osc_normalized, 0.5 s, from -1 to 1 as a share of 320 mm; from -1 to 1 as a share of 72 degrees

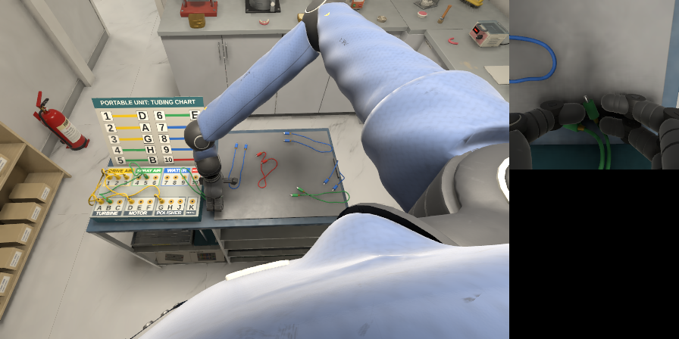R 550 -76 14, 0 0 -100, -88 48 1, 17, tips 0 -22 159, 15 17 160, -15 18 160. Base. Head -25 58. Camera 120 -35 900, 47 -22 -85, -43 -90 0

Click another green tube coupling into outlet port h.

[0.000, 0.000, 0.000, 0.000, 0.000, 0.000, 0.99, 0.000, 0.018, 0.001, 0.000, -0.022, 0.000, 0.000, -0.027, -0.002, 0.000, 0.000, 0.000, 0.000, 0.000]
